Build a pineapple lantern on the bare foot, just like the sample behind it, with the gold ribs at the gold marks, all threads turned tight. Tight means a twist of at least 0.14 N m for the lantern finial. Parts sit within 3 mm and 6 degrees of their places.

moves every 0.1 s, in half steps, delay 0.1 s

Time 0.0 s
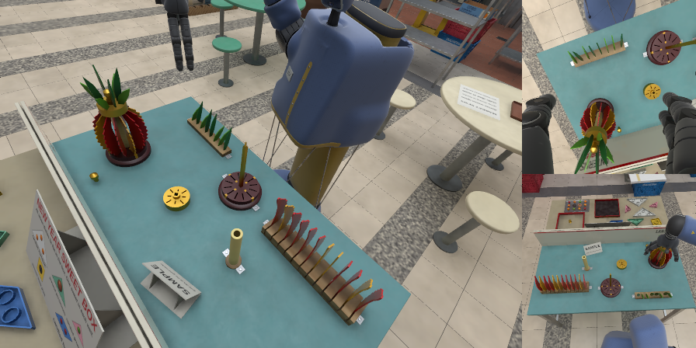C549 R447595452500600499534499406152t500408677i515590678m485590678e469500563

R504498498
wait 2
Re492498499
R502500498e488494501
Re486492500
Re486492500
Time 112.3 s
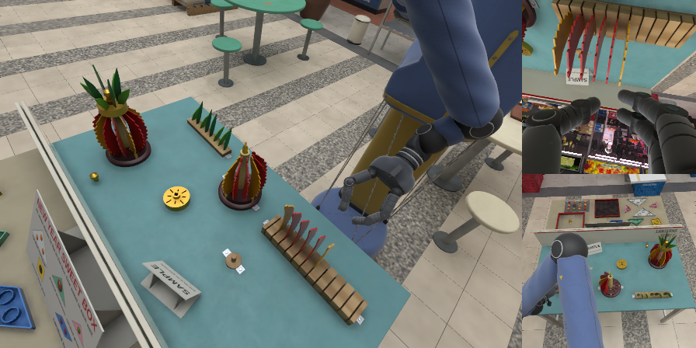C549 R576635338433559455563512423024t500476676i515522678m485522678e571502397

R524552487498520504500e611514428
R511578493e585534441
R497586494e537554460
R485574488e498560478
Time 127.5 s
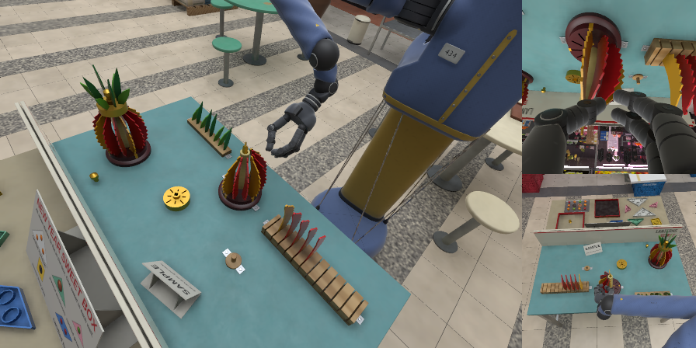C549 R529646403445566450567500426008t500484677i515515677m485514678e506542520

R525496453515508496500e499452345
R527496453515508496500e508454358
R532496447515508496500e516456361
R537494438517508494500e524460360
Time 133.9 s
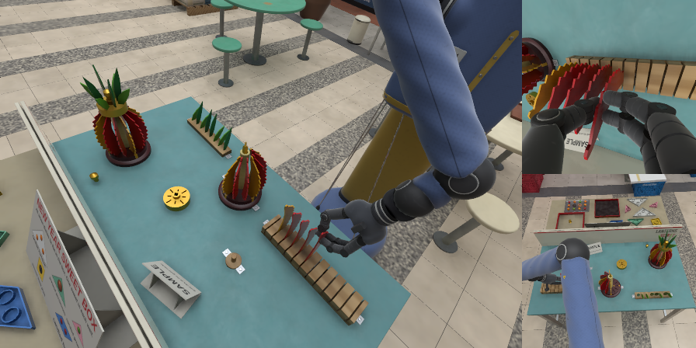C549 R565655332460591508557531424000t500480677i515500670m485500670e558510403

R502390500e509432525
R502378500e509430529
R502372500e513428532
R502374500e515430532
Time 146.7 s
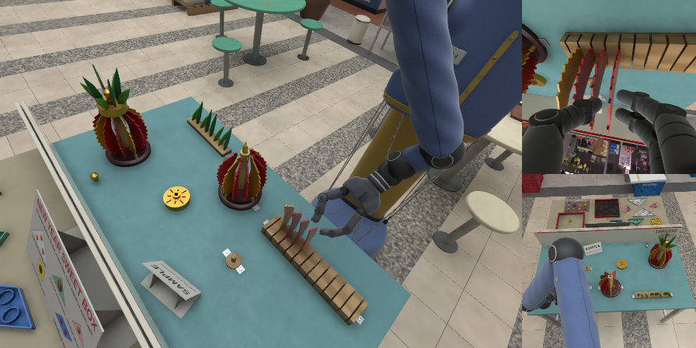C549 R563658343435569469555514417018t500479677i515519678m485519678e562511399

R493510491500500500500t500501500i500499500m500499500
R495510493
hold
R500500500
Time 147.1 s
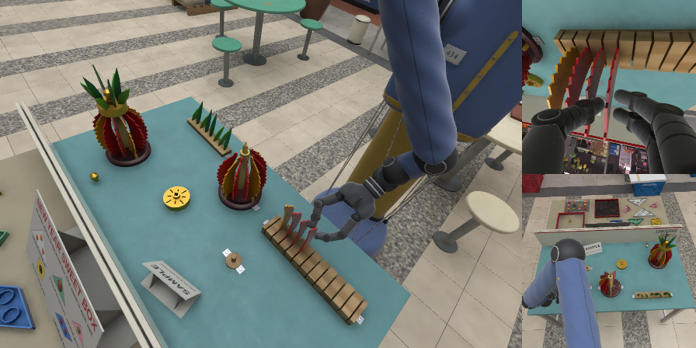C549 R560661340435570469554514417013t500482676i515517678m485517678e561514399

hold
hold
Rt500504500i500495500m500496500
Rt500505500m500495500
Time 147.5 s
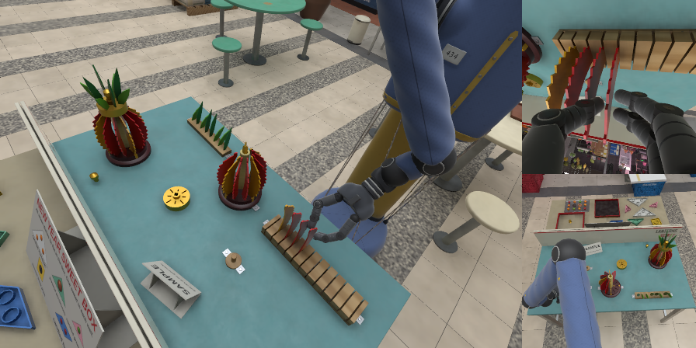C549 R560662340435570469555514417012t500482677i515516678m485517678e561514399

Rt500505500i500495500m500495500
Rt500505500i500494500m500495500
Rt500505500i500495500m500495500
Rt500500499i500499500m500498500
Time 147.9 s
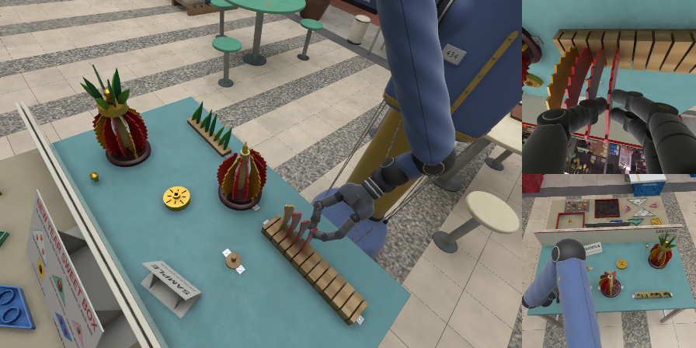C549 R560662340435570469555514417003t500487677i515511679m485512679e561514399

Rt500504498i500497498m500497498
Rt500509496i500493497m500494497
R502496500498498498500t500513495i500491496m500492496
R500488504491488491500e453486545
R497478508482476484500i500491496m500491496e429458581
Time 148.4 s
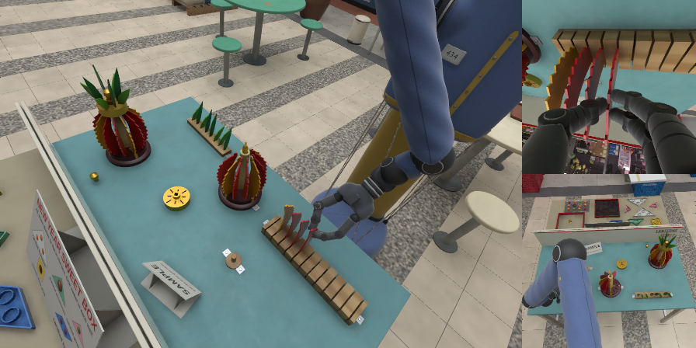C549 R559661340438570465558510419000t500488676i515510678m485511678e557512403

R497464512480474482500e418448604
R499452508482476484500i500490496e415464611
R502434504e411488611
R504412498496494496500e412514607
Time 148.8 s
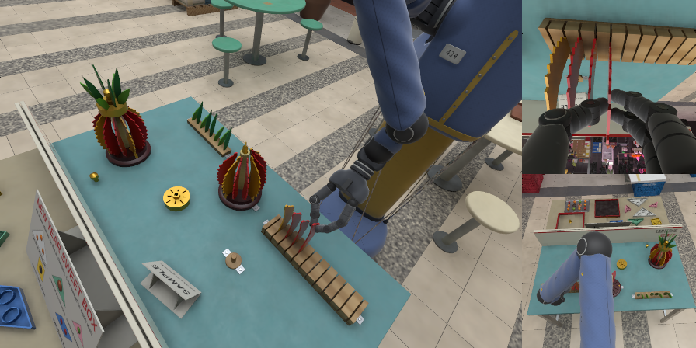C549 R559652341451571449569496428000t500489676i515510678m485511678e542504423

R504392496e414526607
R502376498498498500500e441500592
R502368500e480454570
R504366500e501426561
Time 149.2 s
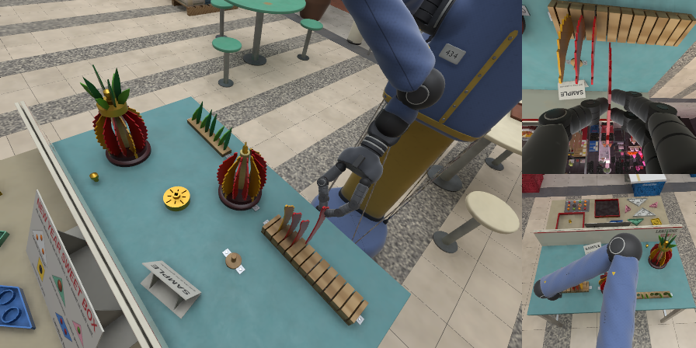C549 R559628342453571448570494429000t500489676i515510678m485511678e531501441

R500368504500496502500e498428574
R489376509500490500500e483442601
R475416521502480500500
R464458532502472500500
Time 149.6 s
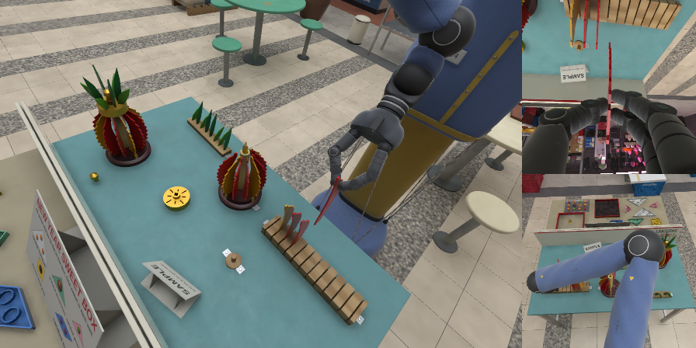C549 R557605343456571445574494433000t500489676i515510678m485511678e531489454

R460484536500470498500
R460488536500468498500e439558648
R460490536500466500500e449560649
R460492538500464500500e457568650
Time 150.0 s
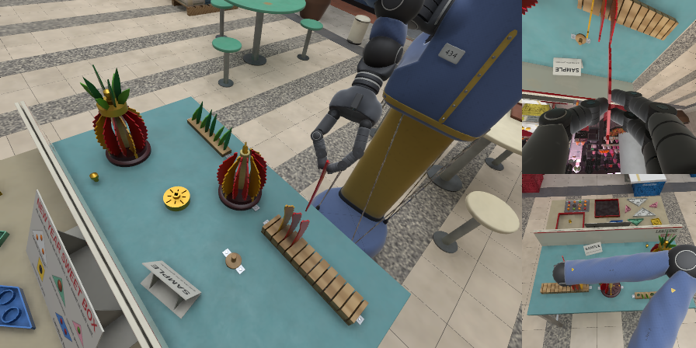C549 R548601350469572438587495451000t500489676i515510678m485511678e519496482

R457496540500462500500e465574649
R453498541500460500500e476572640
R447498544500458500500e485570637
R434496553502450498500e493570636
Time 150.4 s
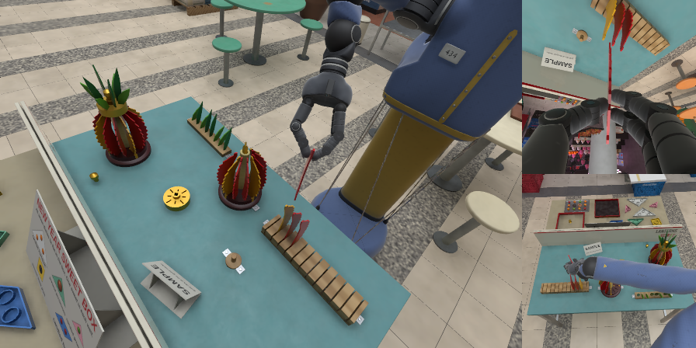C549 R538601359487573432597496476000t500489676i515510678m485511678e512508511

R423498562502440498500e502562625
R414498569502434500500e507548599
R407498574502430500500e507528561
R403498574504426500500e504504523
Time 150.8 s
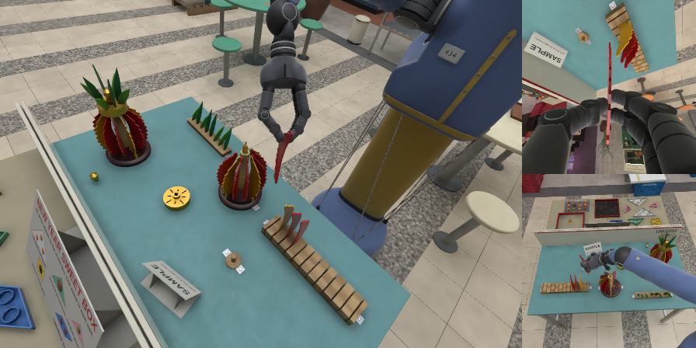C549 R522601373516574434598496520000t500489676i515510678m485511678e512519536

R405500572504426502500e500484482
R412500567504430502500e498462447
R418498563504436502500e499444421
R425498560504440502500e504428396
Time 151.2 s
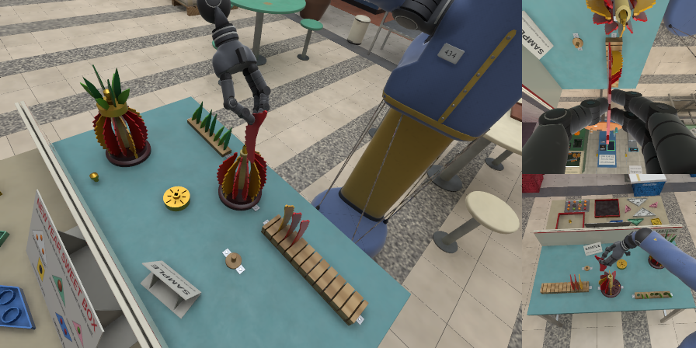C549 R502601389545575452575497566000t500489676i515510678m485511678e513516535

R440500550504450502500
R456500535504464502500
R466502530504470502500e504466406
R467504528504472502500e503478402
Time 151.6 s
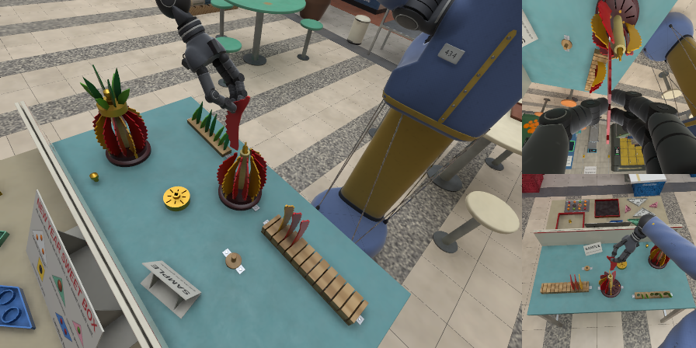C549 R489602400558576470548498588000t500489676i515510678m485511678e514502514

R467506526504472502500e504484392
R469518525502474500500e499506385
R475556521502476500500e490538392
R484592514502482502500e482564409
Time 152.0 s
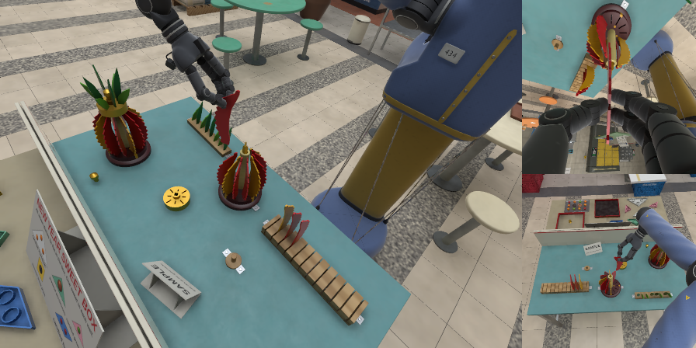C549 R482607406562576481531498595000t500489676i515510678m485511678e513504497

R495612509504490502500
R502614504
R508610501500498500500
R510602499500500498500e480590478
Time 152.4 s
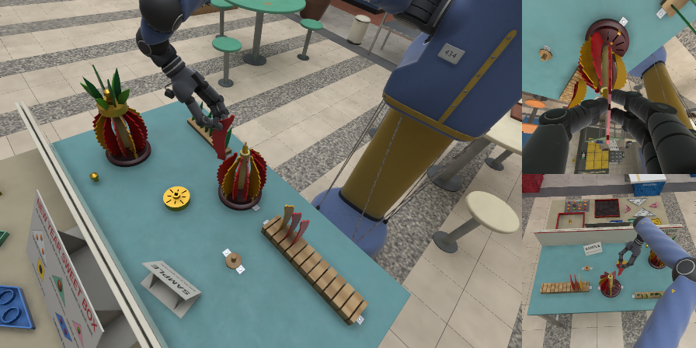C549 R481631407563576485526497597000t500489676i515510678m485511678e509519491

R517590496499502494500e482592480
R521576494497502492500
R523562492497500492500
R523548496497500494500
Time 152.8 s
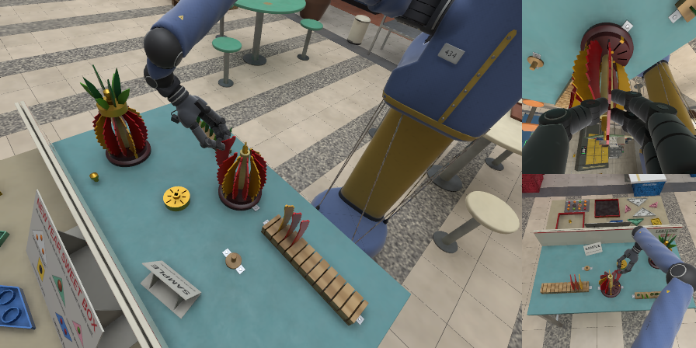C549 R484649405568572484526497597000t500489676i515510678m485511678e507534489

R514522498
R506504501
hold
hold
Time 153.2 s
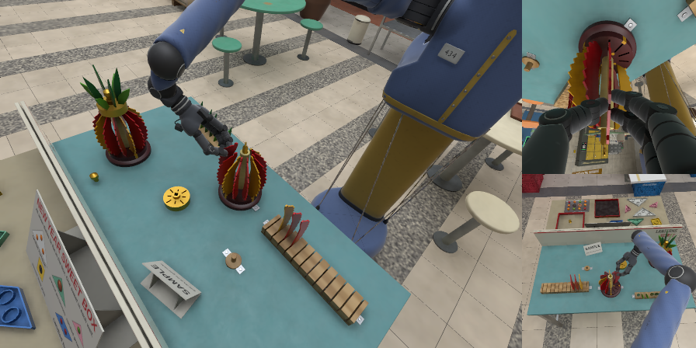C549 R486652405569571483526497597000t500489676i515510678m485511678e506536489

hold
R502498500500504500500
R502500502500508500500
R504502502
hold
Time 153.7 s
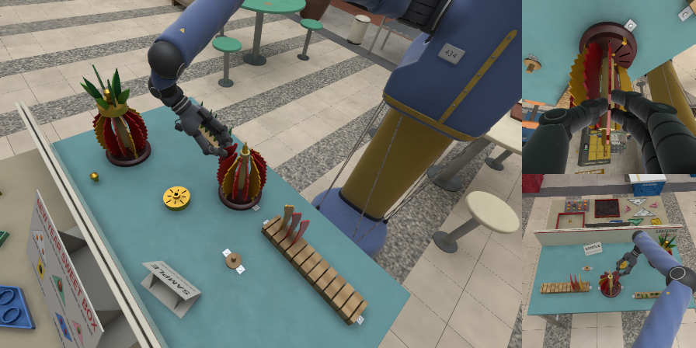C549 R485653405568571481529497596000t500489676i515510678m485511678e506538492

R504500498
R504500500500502500500
R504502500
R504502500
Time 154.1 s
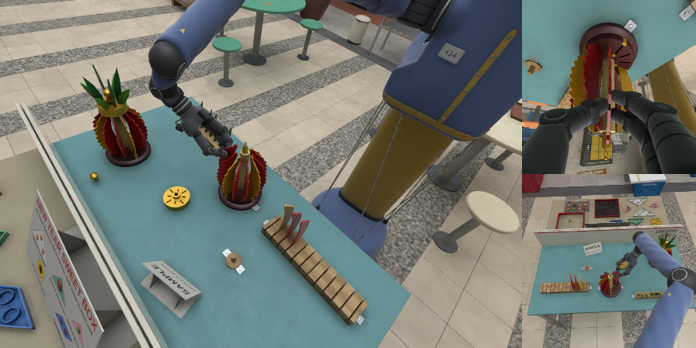C549 R485654405568571481530497595000t500489676i515510678m485511678e505539493

R504502500
R504502500
hold
hold
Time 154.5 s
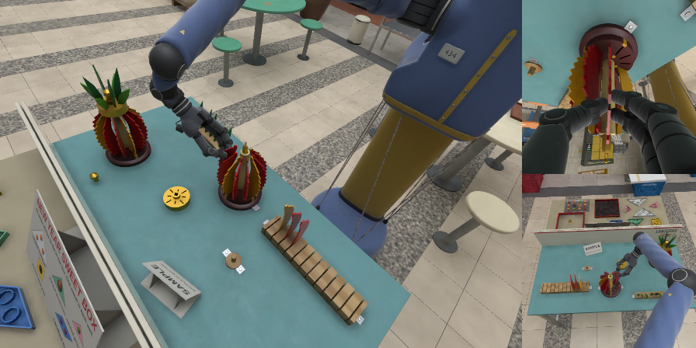C549 R485655405568571480530497595000t500489676i515510678m485511678e505540493

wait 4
R506496501
hold
hold
Rt500509496i500489495
hold
R504504500
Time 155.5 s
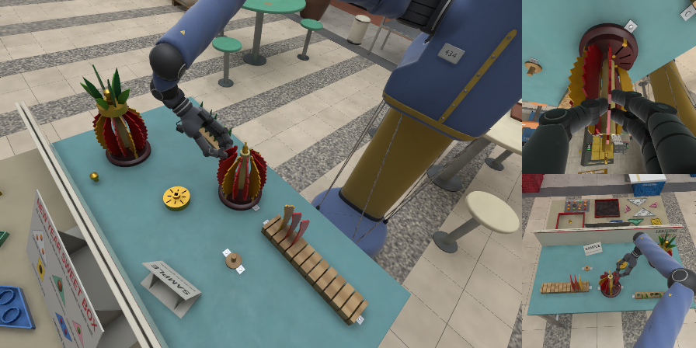C549 R486655405568571480530497595000t500489676i515510678m485511678e505540493

R506510501502498502500
R506512499
R506510497
R506508499
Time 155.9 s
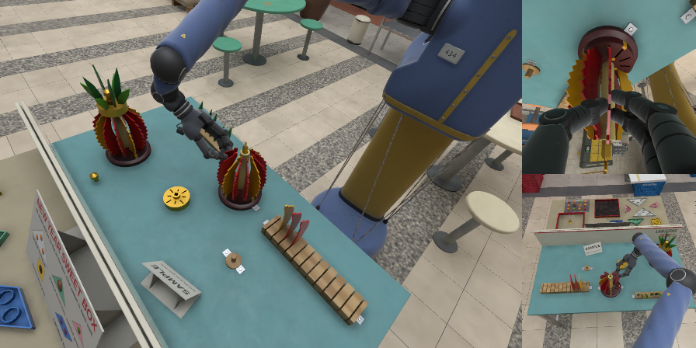C549 R486658405568571482529497596000t500489676i515510678m485511678e505541492

R504504500
R504502500
R504498500
hold
hold
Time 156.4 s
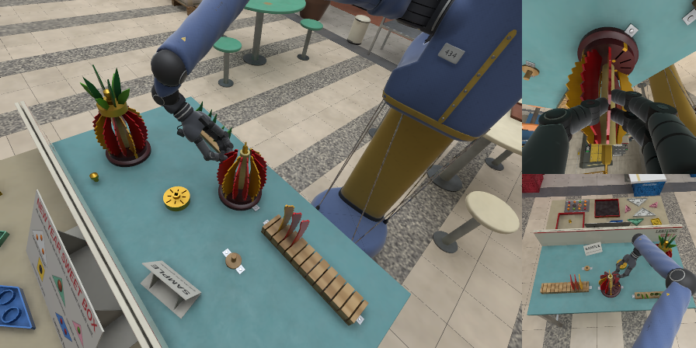C549 R486659405568571481529497596000t500489676i515510678m485511678e505542491

Rt500495500i500504500m500503500
Rt500495499m500504500
Rm500504500
Rt500496500i500504500
Rt500499501i500502500m500501500
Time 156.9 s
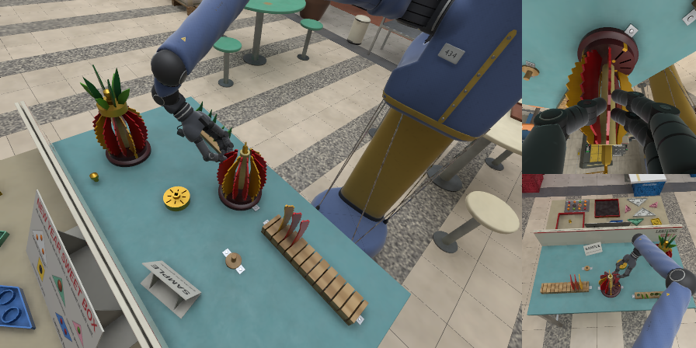C549 R486659405568571482529497596007t500484675i515514678m485514678e505542491

Ri500501500
hold
hold
hold
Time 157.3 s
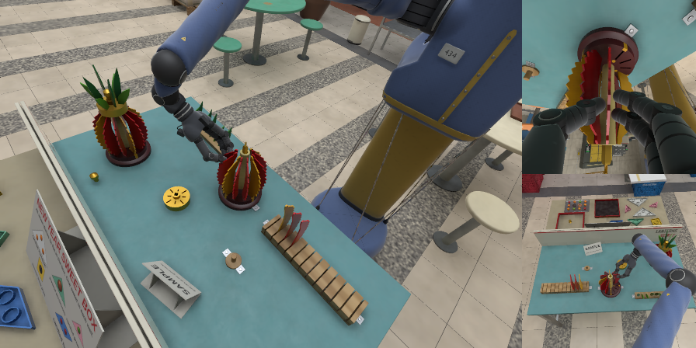C549 R486659405568571481529497596009t500484676i515515678m485515678e505542492

R489482505t500498500i500502500m500502500
R477462509
R477432508
R489412507
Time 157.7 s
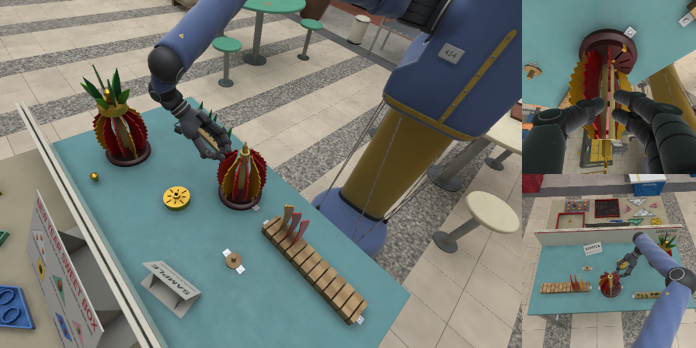C549 R483656406568571481530497596011t500482676i515516678m485516678e506539490

R502390502502502500500
R512384499502506500500
R527416489502516498500
R542456481502526496500
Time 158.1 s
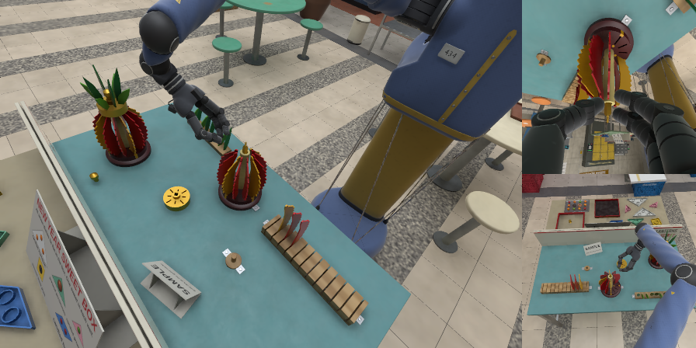C549 R482632406566572479533497594013t500482676i515517678m485517678e507526500

R547478479503532494500
R545476477501536494500
R555482472500542496500
R566490467500550496500
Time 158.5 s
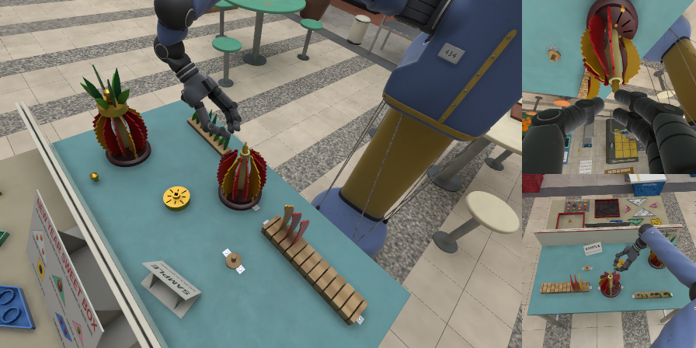C549 R490627401563571467552494585013t500482676i515517678m485517678e506534517

R572494466501554494500e515568614
R577494462499558492500e518556607
R585496457497564492500e523550599
R590498454495568491500e525546585
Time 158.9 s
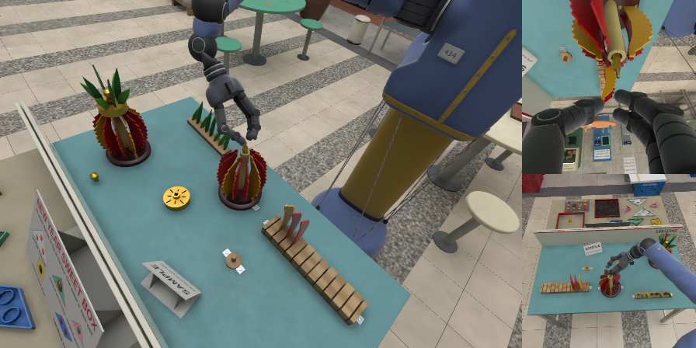C549 R506626392546570445582490556013t500482676i515517678m485517678e510549545

R594498452495568491500e520536559
R596498452495570491500e510526535
R594496452493568493500e503518508
R589498456493564493500
